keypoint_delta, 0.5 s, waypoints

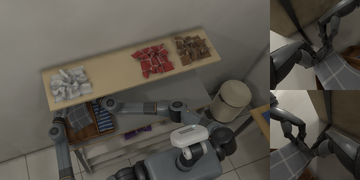R -275 1354 705, -59 73 35, -62 -69 37, 0, tips 16 38 125, 24 51 125, 6 51 126, -13 48 121. L -348 1379 667, 0 72 70, 2 70 -72, 0, tips 17 -43 122, 24 -57 125, 6 -55 124, -13 -50 121. Base. Camera 1501, 2 88 48, 100 -3 0

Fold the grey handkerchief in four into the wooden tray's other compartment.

R485480522493493504495491504t503525490i499485494m500491495r500500500 L477478528502496506502488510t500494498i499506497m500502499r500500500 B500500500
